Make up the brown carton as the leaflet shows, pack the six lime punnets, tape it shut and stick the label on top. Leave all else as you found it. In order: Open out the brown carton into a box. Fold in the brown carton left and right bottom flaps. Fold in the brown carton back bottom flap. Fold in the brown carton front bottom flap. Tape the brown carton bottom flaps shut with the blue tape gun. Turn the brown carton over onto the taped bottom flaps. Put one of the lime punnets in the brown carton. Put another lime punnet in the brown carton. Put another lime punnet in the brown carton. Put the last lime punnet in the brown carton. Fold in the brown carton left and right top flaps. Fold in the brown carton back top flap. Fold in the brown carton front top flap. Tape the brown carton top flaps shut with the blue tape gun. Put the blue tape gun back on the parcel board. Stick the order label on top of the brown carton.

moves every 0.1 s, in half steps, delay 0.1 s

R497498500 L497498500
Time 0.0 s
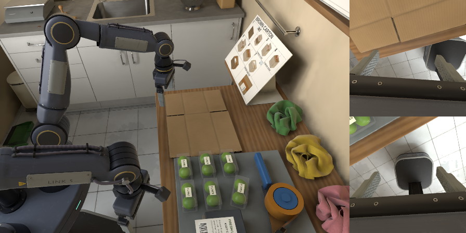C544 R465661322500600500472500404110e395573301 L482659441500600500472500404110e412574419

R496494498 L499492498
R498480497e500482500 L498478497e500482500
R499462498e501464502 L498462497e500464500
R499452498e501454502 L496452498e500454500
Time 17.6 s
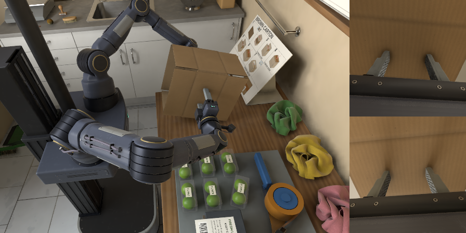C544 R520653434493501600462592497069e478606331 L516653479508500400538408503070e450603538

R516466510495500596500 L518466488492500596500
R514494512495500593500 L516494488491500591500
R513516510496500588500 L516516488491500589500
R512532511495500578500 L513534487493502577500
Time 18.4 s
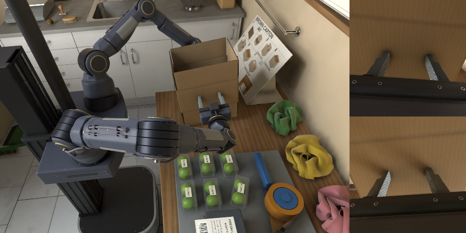C544 R526658435492500600401508492070e484607340 L522658479508500400599493508070e458607532

R496524511500500510500 L499524486497500510500
R496512511 L499512486
R495508509
R496506501 L496506495
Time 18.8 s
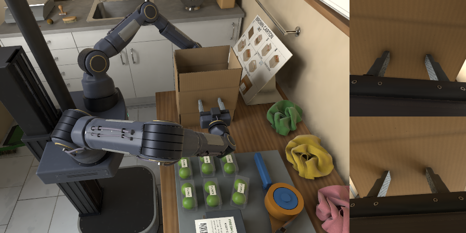C544 R526661435492499600400501492069e485609341 L522661479508499400600500508070e460609533

R495506491 L495506504
R498502478 L495502517
R500496472 L496498524
R499498480 L495498517
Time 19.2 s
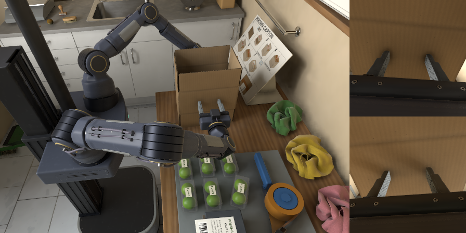C544 R526662432491499600400501491070e484609339 L522662481508499400600500508070e459610533

hold
L498498501
R499498498
R495494497498498494460 L498494501503502495500
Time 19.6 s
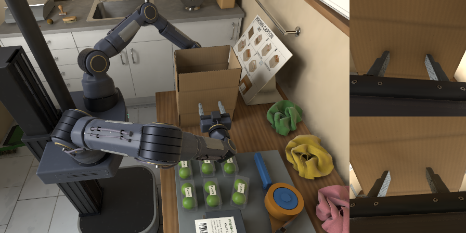C544 R526662431492499600400501492070e484609339 L522662483508499400600500508070e459610534

R480478488490490462460 L496476508515512465500
R463462479483478424460 L495456517528522432500
R455452472480470404460 L493444521534528414500
R454454471477470401460 L495444522536528413500
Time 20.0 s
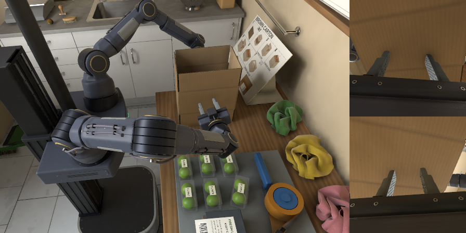C544 R520656427482515597412541477033e478598338 L521655486498514401592461493070e458604532

R458454470476470402467 L497444525537528412500
R458452470476470402500 L498444527536528410500
R458452472474466400500 L502444522536532413500
R457452478473464402500 L505446519536534417540
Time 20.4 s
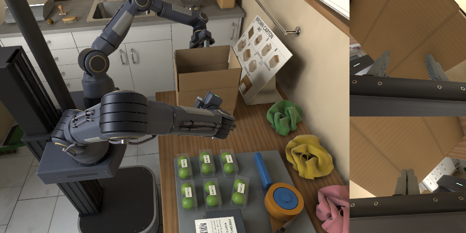C544 R512647421484545588465581452000e463579338 L521644491496541409549421462070e452592529

R452452487470460404500 L509442511538542419500
R448458498466460412500 L512444506538546429500
R440462512461458416500 L519442495541554436500
R437464520457456424500 L521446488543558445500
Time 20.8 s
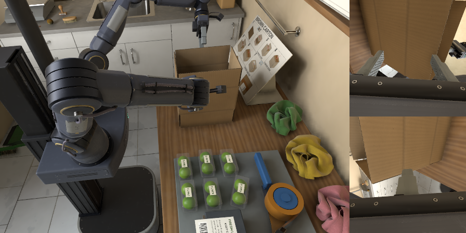C544 R501638421499571571534567434000e441564342 L524633493497567426488426434107e449583523

R432462526452454423500 L527446479547564450500
R434460529451454422500 L529446472552568453500
R440460537449450426500 L533448464555572456500
R451464544445448434500 L535454457552574459500
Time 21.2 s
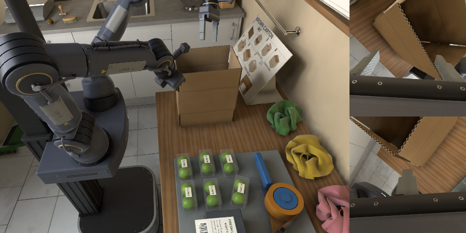C544 R488630427523586546579511440000e422557347 L531621488495590457434465433110e456579510

R470474555438446445500 L537474447546572468500
R484478566430444451500 L539492436543572476500
R499480575425444457500 L542510421540574483500
R504482576427448463500 L537520415537572489500
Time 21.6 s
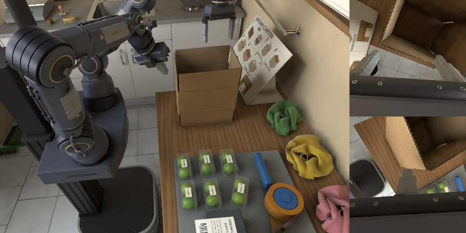C544 R484625441543589516590460484000e438557357 L539619475499599488404496472110e465581492

R501488550453468476500 L521516443523546494500
R497494522478486489500 L506504475
R497498500 L498498497502502499500
hold
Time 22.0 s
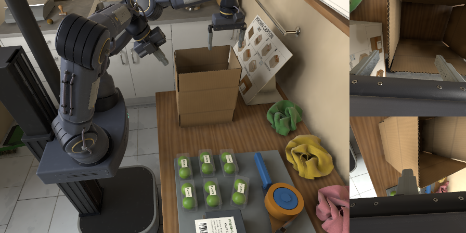C544 R484624447550586504586449507000e446558369 L542621468500600499400500492110e468583484

hold
hold
R499500498 L497498502
hold
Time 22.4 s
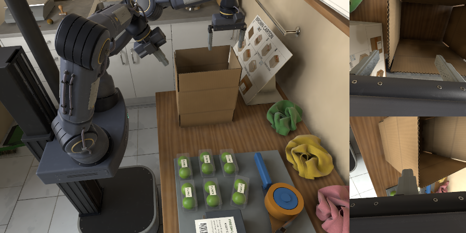C544 R485624447550586504586450507000e446558369 L543621467500600499400500492110e468583484

hold
L497500500
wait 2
R518522501 L490530497
R537542501500502500500 L482558494
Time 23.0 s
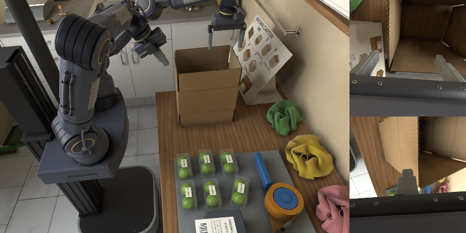C544 R485624447550586504586449507000e446558369 L543621468500600499400500492110e468582485

R548538503 L468552495500502500500
R549518504 L458524495
R548512503502500499500 L453508496
R548520503 L458512495
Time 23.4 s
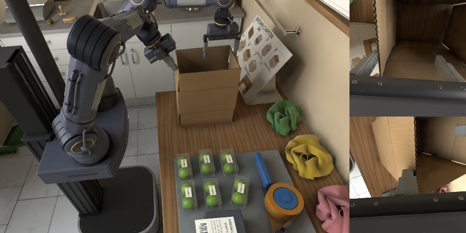C544 R495631448550587503586450506000e452561371 L536630467501600499400501493110e460576492

R548532503 L462520494
R544542501 L466524496
R534546501 L469528496
R523542500 L470530498
